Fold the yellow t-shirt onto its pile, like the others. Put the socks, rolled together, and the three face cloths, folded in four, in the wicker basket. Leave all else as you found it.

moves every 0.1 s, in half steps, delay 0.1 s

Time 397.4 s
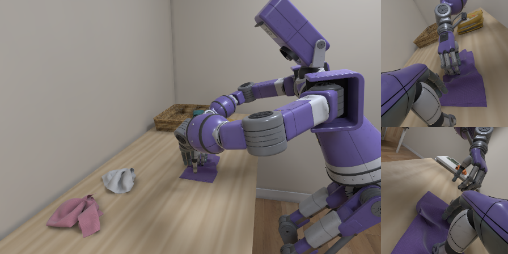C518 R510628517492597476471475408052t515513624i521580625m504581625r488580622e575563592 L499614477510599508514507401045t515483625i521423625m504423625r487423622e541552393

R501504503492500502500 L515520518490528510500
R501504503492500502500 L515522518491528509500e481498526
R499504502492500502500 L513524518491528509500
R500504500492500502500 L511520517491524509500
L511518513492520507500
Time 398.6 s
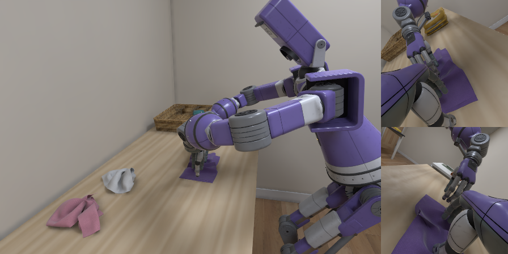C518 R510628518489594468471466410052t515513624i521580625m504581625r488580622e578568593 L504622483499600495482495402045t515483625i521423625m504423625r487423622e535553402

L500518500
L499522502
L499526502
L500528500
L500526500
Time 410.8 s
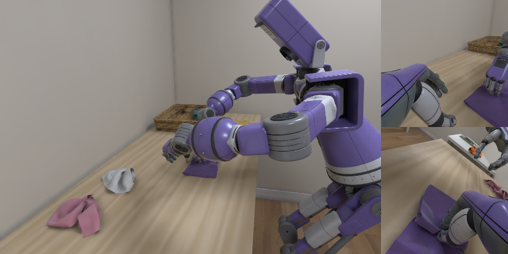C518 R511630520499600500469500405000t515536625i519549625m504551625r488547622e568554587 L488601467523585547575515435045t515483625i521423625m504423625r487423622e551550383

R500480500e499482502
R500470500
R500466500
R500466500
R500468500
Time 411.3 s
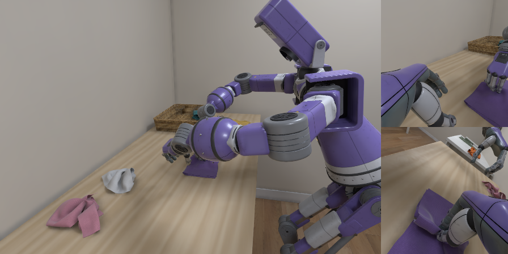C518 R511625520499600500469500405000t515536625i519549625m504551625r488547622e569550588 L488601467523585547575515435045t515483625i521423625m504423625r487423622e551550383

R500470500
R500474500
R500480500
R500490500
hold
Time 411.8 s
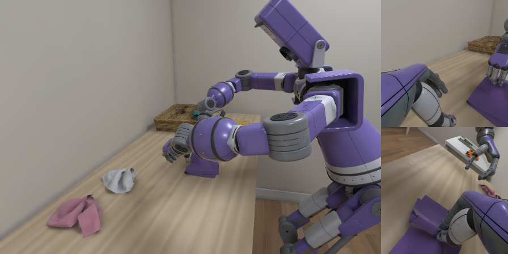C518 R511618520499600500469500405000t515536625i519549625m504551625r488547622e569547589 L488601467523585547575515435045t515483625i521423625m504423625r487423622e551550383

R500500500
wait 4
R500502500 L504504505497504501500
R500506500 L508508511495512504500
R498510499 L511514517492520510500
R498510499 L514516521492524511500
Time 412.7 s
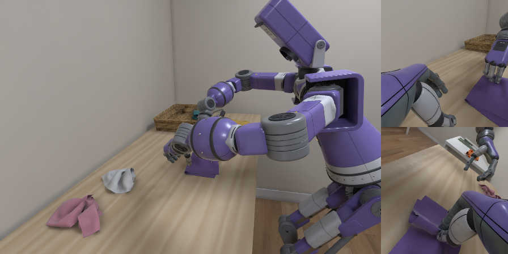C518 R511618520500600500469500405000t515536625i519549625m504551625r488547622e569547589 L489602468524587544571515431045t515483625i521423625m504423625r487423622e550550384

R498510499 L516518525491526513500
R500512500 L516518525489528512500e480498519
R500512500 L517518523489528512500e480494519
R498512499 L517516523489528512500e480496521
R498512499 L517518523489528512500e482504520
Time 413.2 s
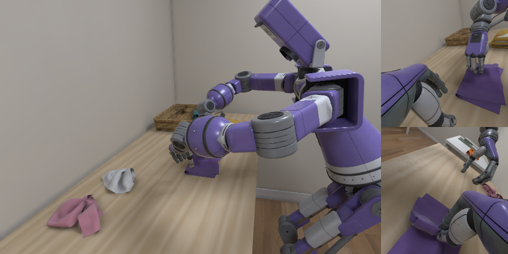C518 R511621520500600500469500405000t515536625i519549625m504551625r488547622e569548589 L493607474522593530550515415045t515483625i521423625m504423625r487423622e546551388

R498512499 L517518523491526513500e482506520
R498512499 L517518523491526513500
R500510500 L517516523489528512500
R498510499 L517514523489528512500
R498512499 L517516523489528512500
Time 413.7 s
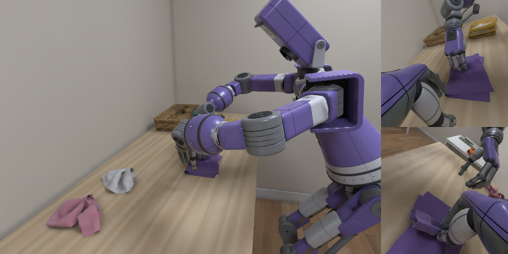C518 R510624520500600500469500405000t515536625i519549625m504551625r488547622e568550588 L497612479517597515526510404045t515483625i521423625m504423625r487423622e541552394

R498512499e496502495 L517518523491526513500
R500510500e497500496 L517518523491526513500
R500510500e497504496 L518518521490526510500
R498510499e497506496 L519518524489528512500
R498512499 L517520523489528512500
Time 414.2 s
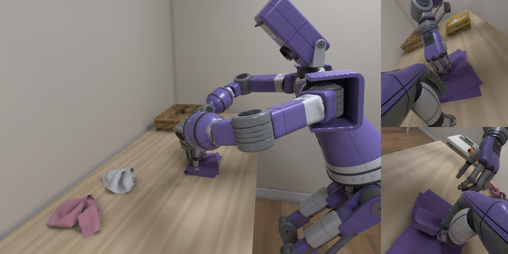C518 R510627520500600500469500405000t515536625i519549625m504551625r488547622e568551587 L502617485509600503501503400045t515483625i521423625m504423625r487423622e536552400

R498512499 L517516523491526513500
R500510500 L514514519492520510500
R500508500 L513512514494516506500
L506506506496510503500
hold
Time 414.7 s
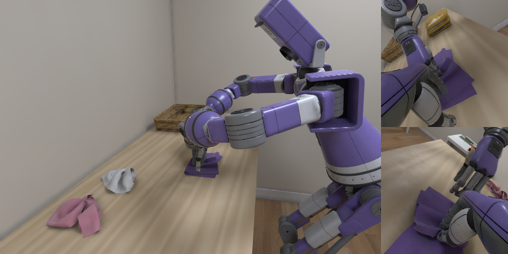C518 R510629520500600500469500405000t515536625i519549625m504551625r488547622e568553587 L505621489500600495482495402045t515483625i521423625m504423625r487423622e533553406

hold
hold
R500490500t503522492i500490496m500495498r500501500 L491492491506486494500
R500482500t501510496i501500499m500503499r499508500 L482482479510474490500
R500478500t501498499i502511500m500510500r500513501 L479478472512468486500e517492468
R501478498t500493500i501515501m500513500r500515500 L479480472512468486500
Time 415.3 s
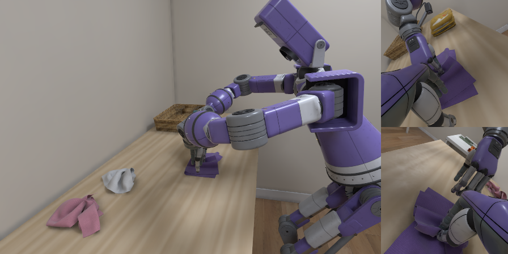C518 R510627520500600500469500405000t515537625i520550625m504552625r488549622e568552587 L504619487503600498490499401045t515483625i521423625m504423625r487423622e534553404

R500478500t500490501i501514500r500511499 L478480474512468486500
R500478500i500507500m500505500 L480480473512470486500
R500486500t500498500i500501500 L488488484508480490500
Ri500499500 L497496494
hold
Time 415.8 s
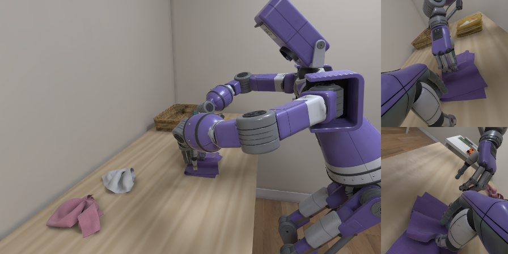C518 R510622520499600500469500405021t515529625i521565625m504565625r487565621e568549588 L499614481514598511516508402045t515483625i521423625m504423625r487423622e539552397

L500500500
hold
Rt500497500i500503500m500503500r500503500
Rt500491500i500508500m500508500r500508500 L497498496501496498500
Rt500486500i500514500m500513500r500512500 L493494492505490496500
R502500501t500483500i500517500m500516500r501514501 L488488484507482492500
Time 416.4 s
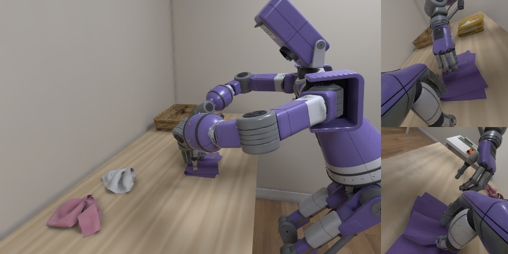C518 R510622520500600500469500405026t515526624i521567625m504568625r487568621e568549588 L499614481514598511517508402045t515483625i521423625m504423625r487423622e539552396

R504500502t500483500i500517500m500517500r500516501 L486484481508478489500
R503500504498500499500t500482500i500517500m500517500r500518500 L484482480511476488500
R503500504t500482500i500516500m500518500r500519499 L483484477511474488500
R503502504t500483498i500516499m500518500r500519499 L485486478508474489500
R504500502 L485484478508474489500
